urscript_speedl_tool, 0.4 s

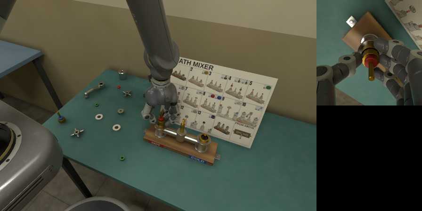R 16 539 474, 1 100 0, 93 -1 36, 26, tips 0 -23 175, 30 16 176, 0 26 178, -30 17 176. Camera 661, 1 70 71, 100 -1 0

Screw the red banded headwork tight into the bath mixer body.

speedl(in_tool([0.002, 0.002, 0.000, 0.01, -0.01, 2.08]), a=5)
rq_move(236)
set_thumb([0.000, 0.003, -0.002])
set_index([0.000, 0.000, 0.000])
set_middle([0.000, -0.002, -0.001])
set_ring([0.000, 0.000, 0.000])
